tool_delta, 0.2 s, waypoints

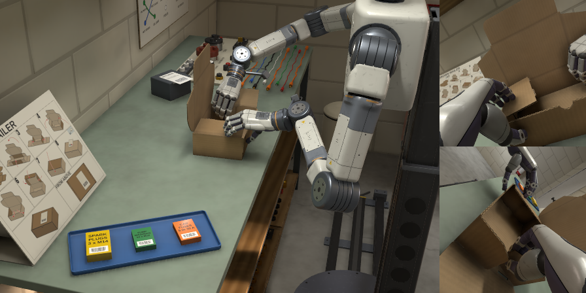R 30 824 1767, -27 95 -14, -16 -19 -97, 0, tips 15 40 123, 20 54 125, 3 50 125, -12 47 121, -27 49 109. L 70 786 1559, -49 81 32, 85 53 -4, 61, tips 15 -9 125, 21 -83 125, 4 -87 124, -13 -83 122, -28 -83 110. Base. Camera 1704, 1 47 88, 100 -1 0

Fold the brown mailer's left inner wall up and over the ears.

R498500501500500500500t497523490i500482491m501493496r500499499l500501501 L498503510497500500497t500499500i500500500m500504501r500501500l500500500 B500500500
